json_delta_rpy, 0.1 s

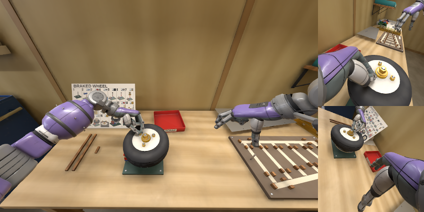R 416 -266 1070, 0 0 -100, 70 71 0, 96, tips 15 -12 123, 23 106 124, 6 106 125, -10 40 66. L 492 90 993, -55 -41 -73, -60 80 0, 0, tips 20 -43 121, 16 -56 123, 6 -45 63, -10 -43 56. Base. Head 0 34. Camera 163 0 1359, 83 0 -56, 0 -100 0

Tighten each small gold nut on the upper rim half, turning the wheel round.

{"left": {"position": {"x": -1.1, "y": 0.5, "z": 0.1}, "rotation": {"roll": -0.1, "pitch": -0.1, "yaw": -0.2}, "thumb": {"thumb_x": 0.4, "thumb_y": -2.1, "thumb_z": -0.7}}}
